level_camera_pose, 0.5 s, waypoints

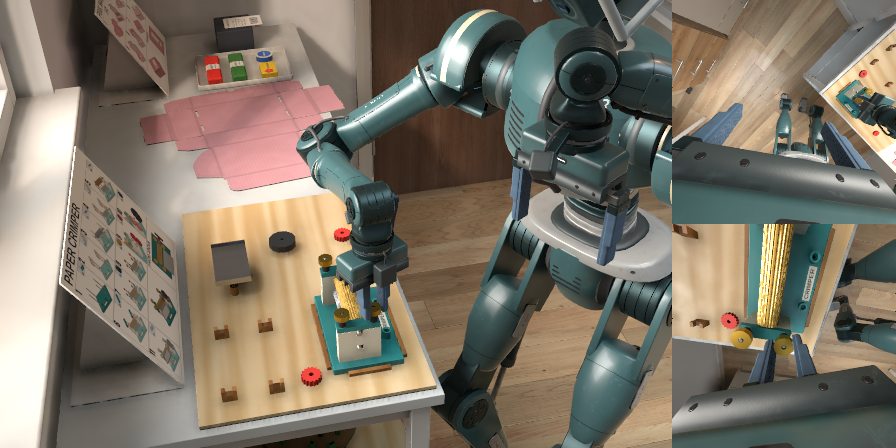R 26 935 1058, 1 100 -1, 83 0 55, 24. L 239 587 789, 0 100 0, -66 0 75, 110. Base. Camera 1065, -2 58 81, 100 4 0
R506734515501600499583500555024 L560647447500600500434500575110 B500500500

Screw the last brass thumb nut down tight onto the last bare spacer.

R506734515501600500537500593039
